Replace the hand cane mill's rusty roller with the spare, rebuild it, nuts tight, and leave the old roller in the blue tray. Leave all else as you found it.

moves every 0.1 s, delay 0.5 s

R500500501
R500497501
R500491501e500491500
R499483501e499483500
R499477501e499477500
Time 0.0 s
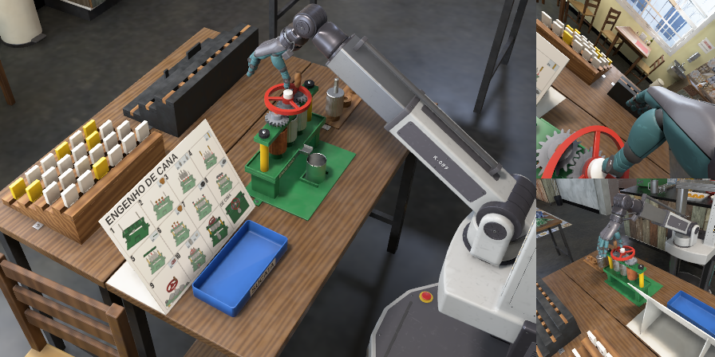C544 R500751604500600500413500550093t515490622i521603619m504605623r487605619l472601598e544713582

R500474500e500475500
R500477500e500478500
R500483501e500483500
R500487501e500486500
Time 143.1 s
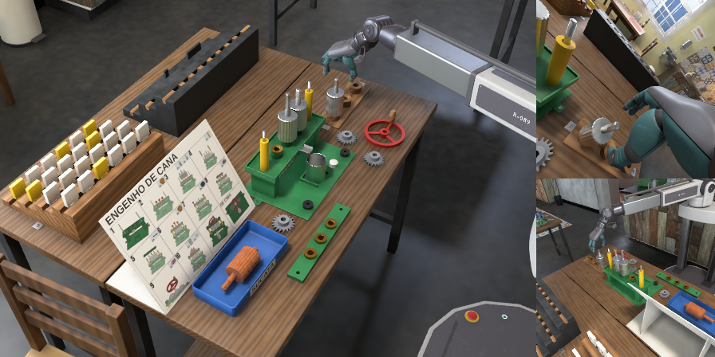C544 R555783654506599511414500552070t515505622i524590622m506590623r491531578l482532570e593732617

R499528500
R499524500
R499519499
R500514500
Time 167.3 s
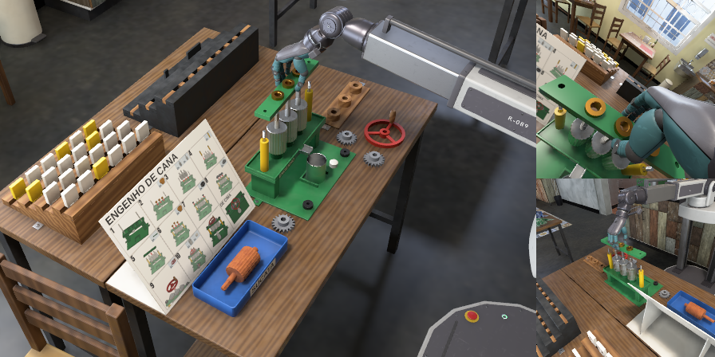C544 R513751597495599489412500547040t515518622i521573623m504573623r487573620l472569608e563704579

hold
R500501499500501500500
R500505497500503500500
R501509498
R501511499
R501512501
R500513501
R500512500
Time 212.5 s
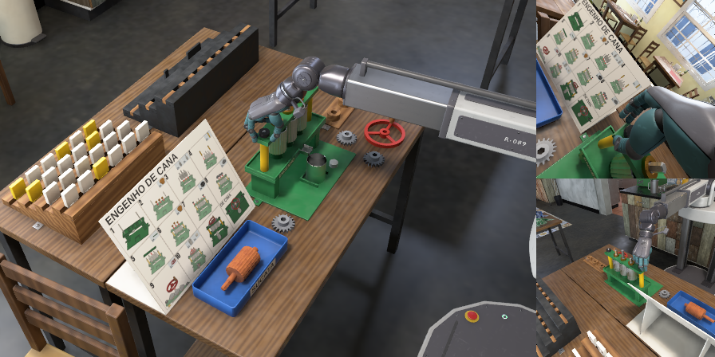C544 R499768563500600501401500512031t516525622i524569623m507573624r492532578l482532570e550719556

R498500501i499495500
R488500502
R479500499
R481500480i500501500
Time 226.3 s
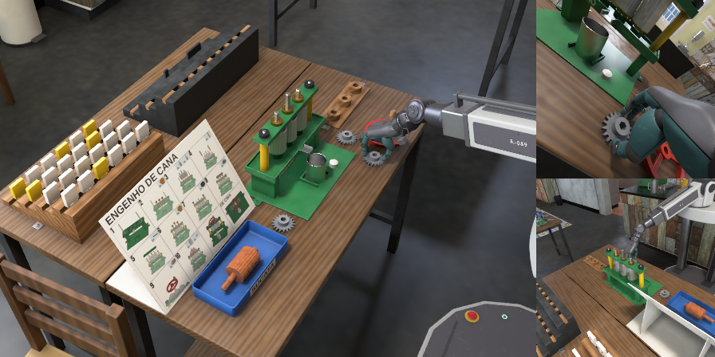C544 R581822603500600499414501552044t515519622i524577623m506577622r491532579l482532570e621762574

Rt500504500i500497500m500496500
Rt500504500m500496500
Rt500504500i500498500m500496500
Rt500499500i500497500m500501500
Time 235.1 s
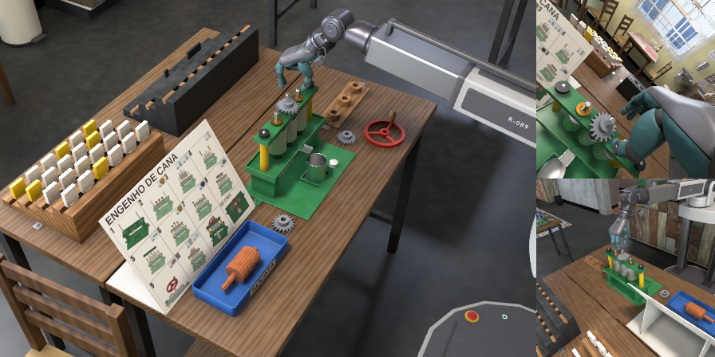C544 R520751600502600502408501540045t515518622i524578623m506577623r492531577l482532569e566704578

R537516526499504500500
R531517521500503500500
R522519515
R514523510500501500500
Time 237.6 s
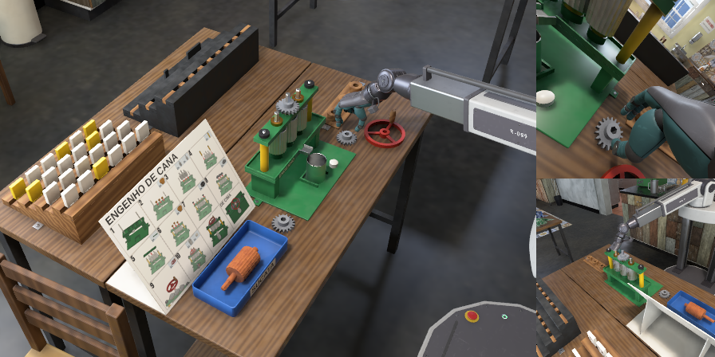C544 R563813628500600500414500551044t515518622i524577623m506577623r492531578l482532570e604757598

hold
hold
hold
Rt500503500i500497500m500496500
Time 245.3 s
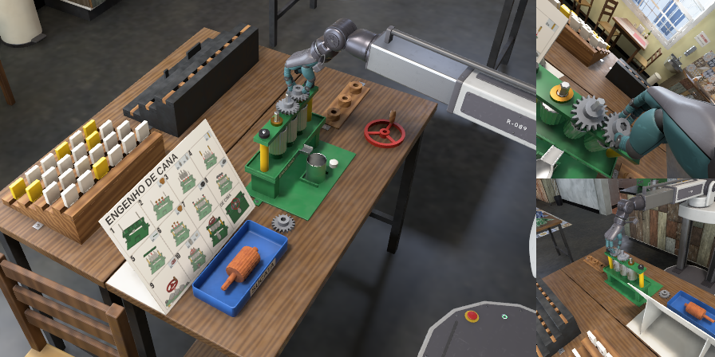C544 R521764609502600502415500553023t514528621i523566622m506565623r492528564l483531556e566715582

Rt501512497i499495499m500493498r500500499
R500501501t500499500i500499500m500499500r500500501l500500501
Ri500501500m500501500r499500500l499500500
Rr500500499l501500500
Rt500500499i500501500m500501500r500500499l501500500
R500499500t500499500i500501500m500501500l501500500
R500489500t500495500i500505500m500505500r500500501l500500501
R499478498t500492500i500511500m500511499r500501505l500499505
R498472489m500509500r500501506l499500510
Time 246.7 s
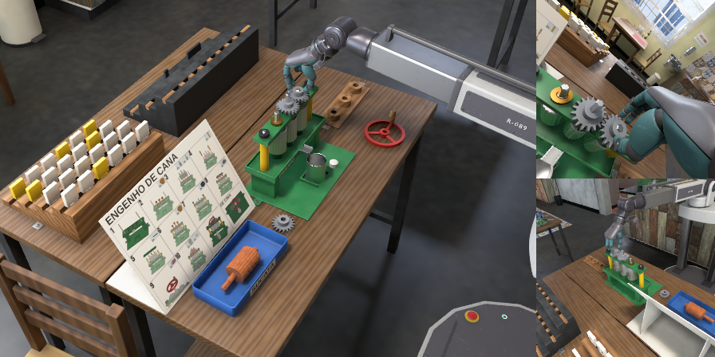C544 R521756606502600502415500553043t514519621i524577623m506576623r492529569l483531560e566709580

R496498474499499500500l500501502
R495499471
R496501475
R497504480
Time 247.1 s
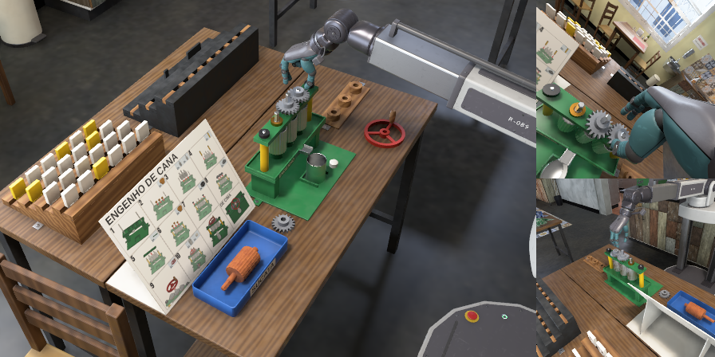C544 R519749595501600502415500553045t514517622i524577623m506577623r491531576l482531568e565702570

R496509477499500501500
R494513469
R494518459
R493520455
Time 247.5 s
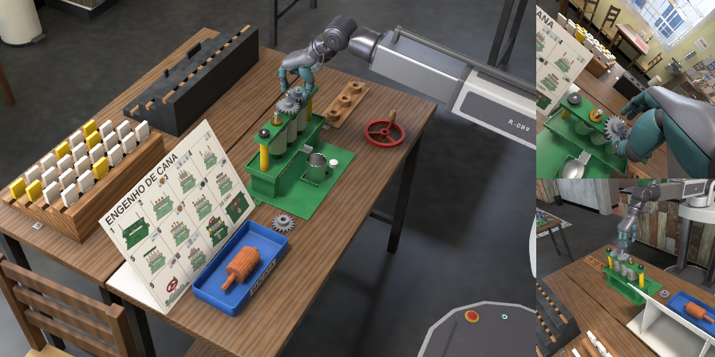C544 R517748583501600502415500552044t515518622i524577623m506577623r491532578l482532570e564702560

R494518459
R495516468499499500500
R497516478
R498518486
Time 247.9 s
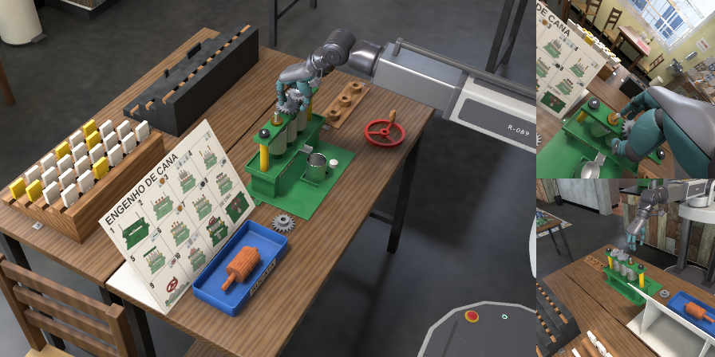C544 R515754569501600501415500552044t515518622i524577623m506577623r491532578l482532570e563707548

R498528489
R498539489
R498547487
R498550486
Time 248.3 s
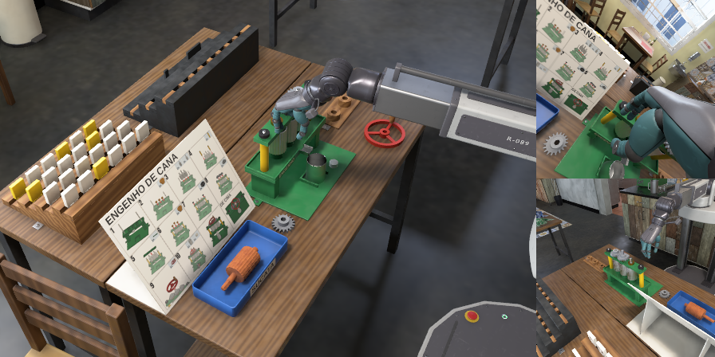C544 R513761555501600501414500551044t515518622i524577623m506577623r491532578l482532570e562713535

R498552486
R498552487499500501500
R497550487
R498547488
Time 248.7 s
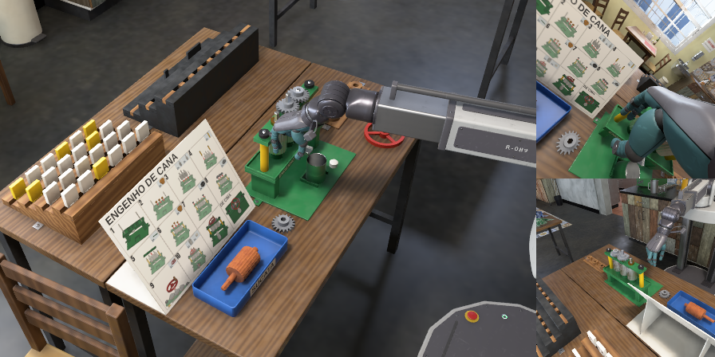C544 R512775549501600501414500551044t515518622i524577623m506577623r491532578l482532570e561727530

R499536490
R499524493
R500512497
hold
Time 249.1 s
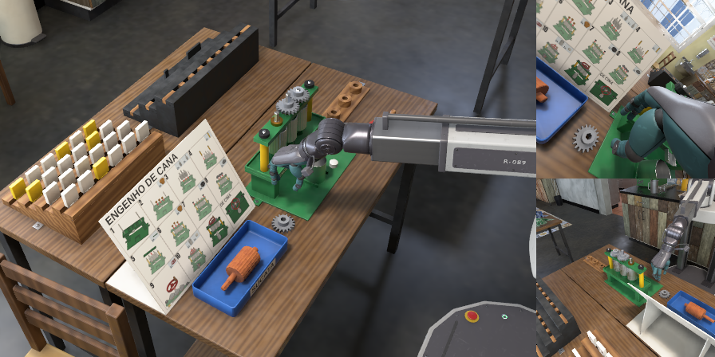C544 R511801542500600500414500551044t515518622i524577623m506577623r491532578l482532570e560746525

hold
hold
hold
hold
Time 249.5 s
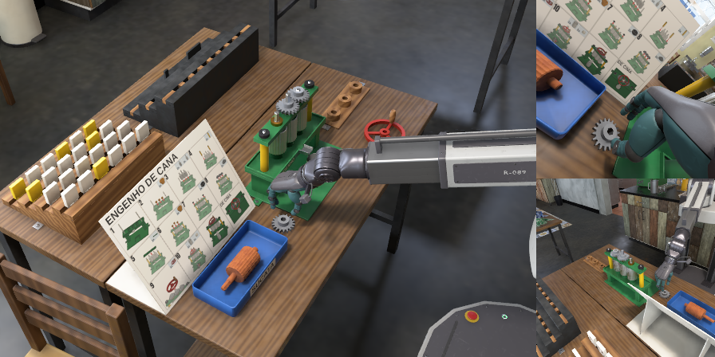C544 R510812538500600500414500551044t515518622i524577623m506577623r491532578l482532570e560756522

R499510501
R498520502
R499521502
R500516501
R500509501
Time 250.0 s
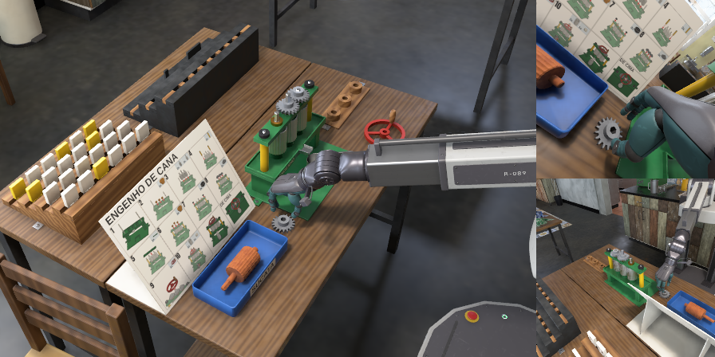C544 R510813538500600500414500551044t515518622i524577623m506577623r491532578l482532570e560756522

hold
hold
hold
Rt500504500i500493500m501496500
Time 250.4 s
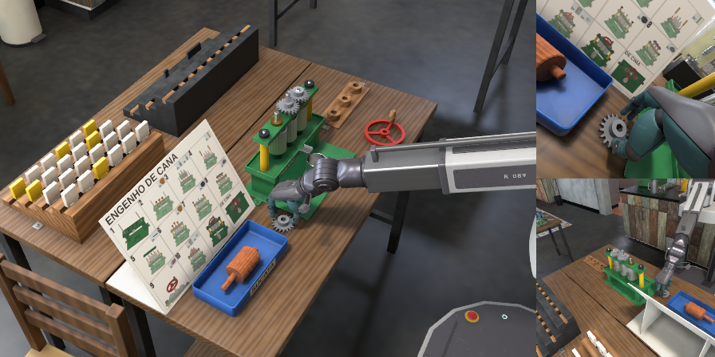C544 R510821538500600500414500551044t515518622i524577623m506577623r491532578l482532570e559763523

Rt500505500i500492500m501495500
Rt500505500i500491500m500495500
Rt500504500i500492500m500495500
Rt500504500i500492499m500495500
Rt500505500i500497500m500495500
Rt500500499m500495500
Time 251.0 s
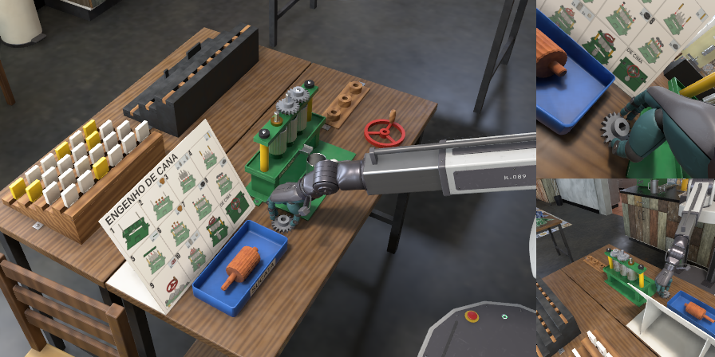C544 R510821538500600500414500551037t515521622i524572623m507574623r491532578l482532570e559764523

Rm500495500
Rm500495500
Rt500502500i499496500m500499500
Rt501510498i499493499m500497498r500499498l501500499
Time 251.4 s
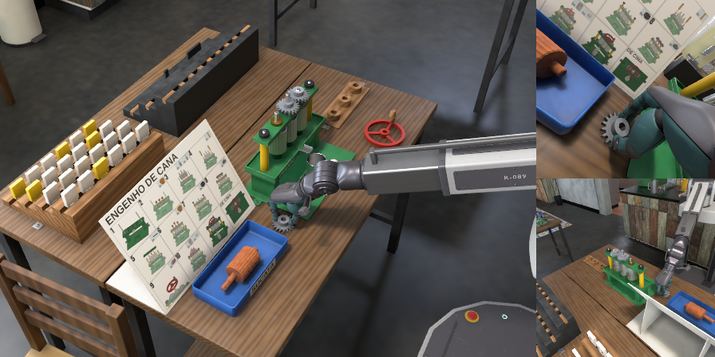C544 R510821538500600500414500551029t515524623i524566623m506569623r491532578l482532570e559764523

Rt501517496i499490498m500494497r500499496l502499496
Rt501520494i499489497m499491496
Ri498490498m499492497r500499496l502499496
Ri498490498m499491497r500499496l501499496
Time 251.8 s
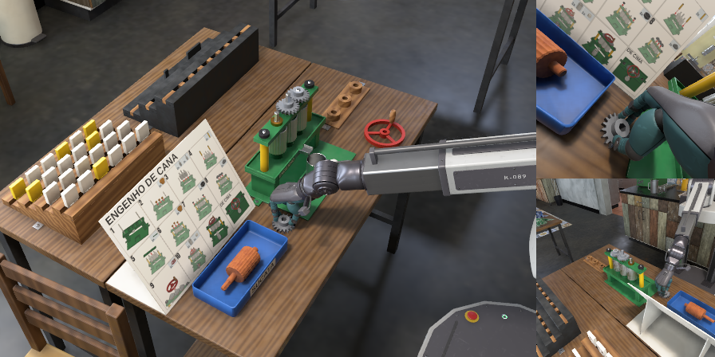C544 R510821538500600500414500551025t515524622i524564623m506564623r491531577l482532569e559764523

Rr500499496l501499496
Rr500499496l501500496
Rt503519494r500499496l501500497
hold
R500496501r500499496l500500498
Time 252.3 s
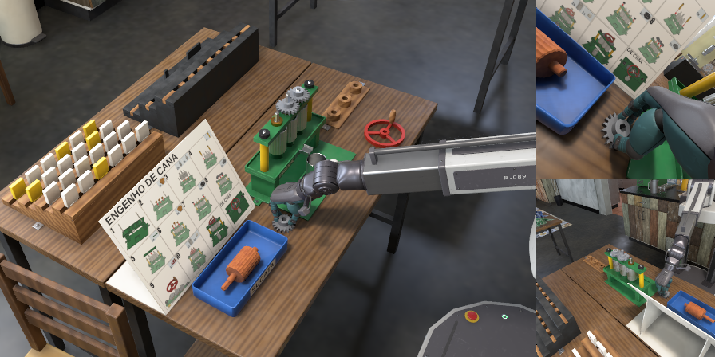C544 R510822538500600500414500551023t515526622i524563623m506564623r492530574l483531564e559764523

R500490501
R500485501t502520493i498490497r500500496l500501498
R500485500t503523492i498489497m500490496r500500496
R500488500t503525491i498487497m500488495
R500494501t503526490i498486496r500500497
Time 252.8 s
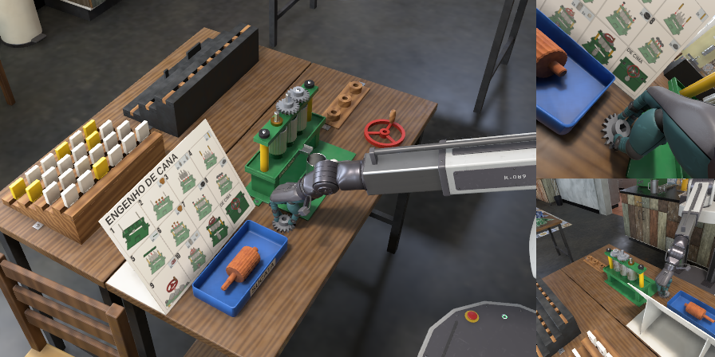C544 R510821538500600500414500551023t515525622i524563623m506563623r492529569l484530560e559763523

hold
hold
hold
hold
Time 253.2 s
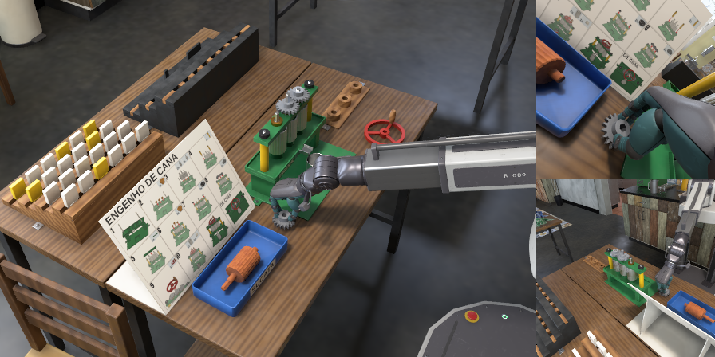C544 R510815538500600500414500551022t515526622i524563623m506564623r492529565l483531557e559759523

R500487504
R500474507500501500500
R499462511
R499454513500501500500
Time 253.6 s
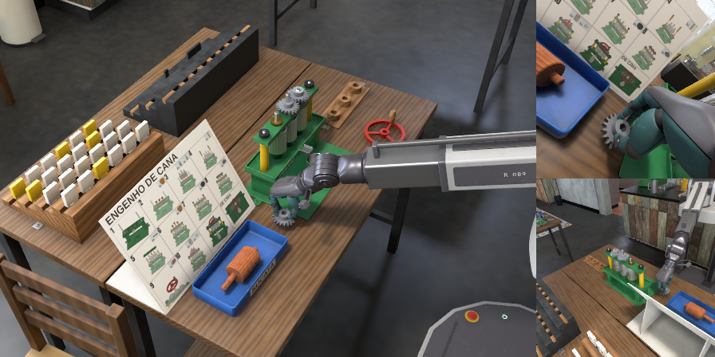C544 R510815538500600500414500551022t515526622i525562623m506564623r492529564l483531557e559759523

R499449514500501500500
R499447515
R499447515500501499500
R498447515500502499500
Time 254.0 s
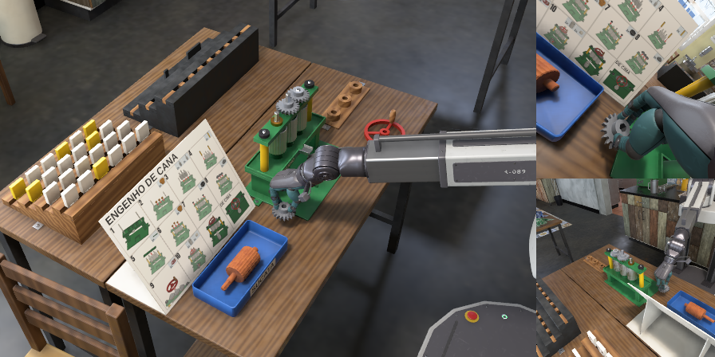C544 R509803542500600500415500552022t515526622i525562623m506564623r492529564l483531557e559750525

R498448514
R499452514500501501500
R499461512500501500500
R499472510500501500500
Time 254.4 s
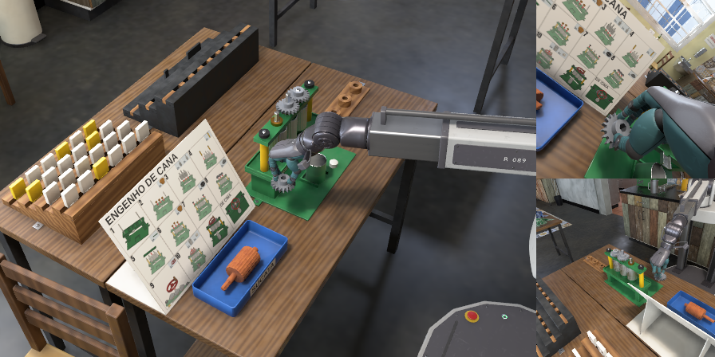C544 R509783547500600500415500553022t515526622i525562623m506564623r492529564l483531557e559731529

R498480514500501500500
R498485521499502500500
R497486532499503500500
R496486541500504500500
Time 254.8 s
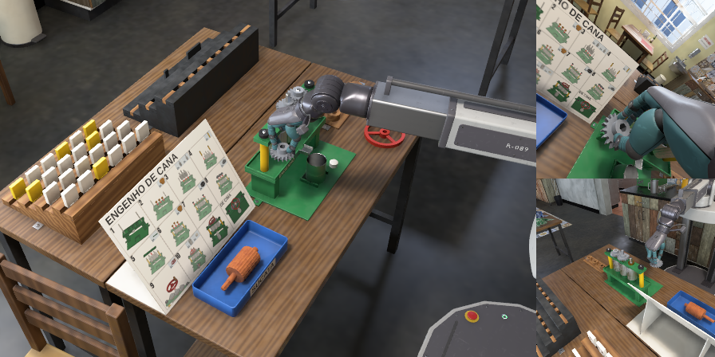C544 R508761553500600500417500555022t515526622i525562623m506564623r492529564l483531557e558714534

R495492547500504500500
R495500547500504501500
R496504538500504501500
R498504526
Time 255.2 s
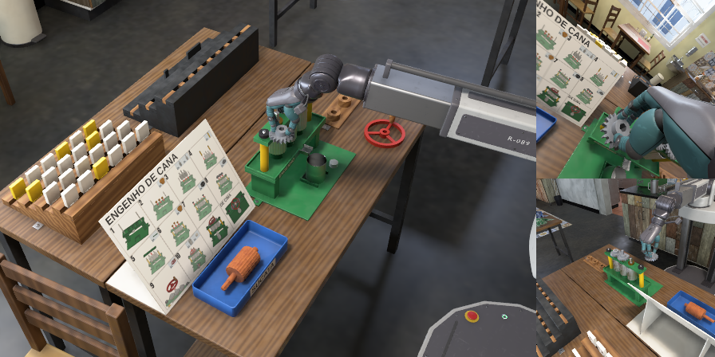C544 R507754564500600499419501558022t515526622i525562623m506564623r492529564l483531557e556707541

R500502513
R500500504
hold
R500499500500501500500
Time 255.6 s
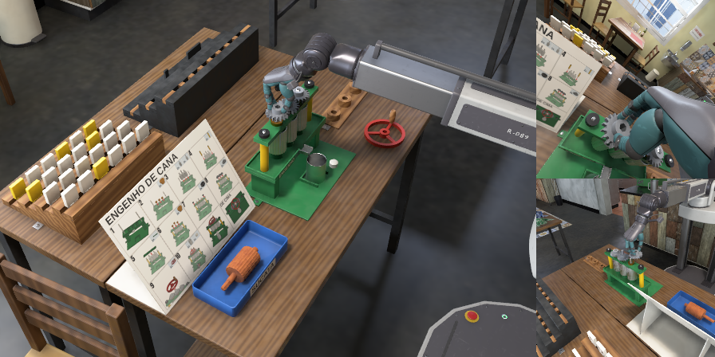C544 R505754580500600498422501562022t515526622i525562623m506564623r492529564l483531557e552706556

hold
hold
R501502500502500500500
R501506499503501500500
R500509499
